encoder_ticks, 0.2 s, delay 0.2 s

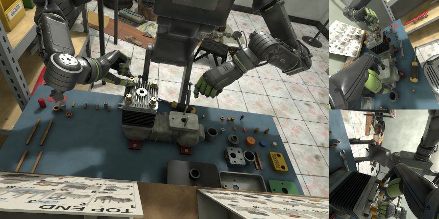R joints 60 44 -61 74 132 -115 -168, 395 -185 219, -16 82 -54, -99 -16 5, 2, tips 15 35 125, 16 60 125, 6 43 74, -10 40 66, -21 39 60. L joints 40 40 -46 124 67 -77 -8, 371 73 182, 0 0 -100, -31 95 0, 39, tips 15 -10 124, 15 -84 125, 7 -43 74, -10 -40 66, -21 -39 60. Torso joints 454. Base. Camera 892 -154 662, -66 13 -74, -1 98 18
2730,2549,1348,2893,3545,742,141,2,15,35,125,16,60,125,6,43,74,-10,40,66,-21,39,60,2506,2505,1519,3460,2811,1172,1959,39,15,-10,124,15,-84,125,7,-43,74,-10,-40,66,-21,-39,60,454,0,0,2048

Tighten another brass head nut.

2727,2552,1350,2897,3547,748,144,0,25,89,82,28,9,83,6,43,71,-10,40,63,-20,39,57,2506,2505,1519,3460,2810,1172,1960,39,15,-9,125,15,-84,125,7,-43,74,-10,-40,65,-21,-39,60,454,0,0,2048
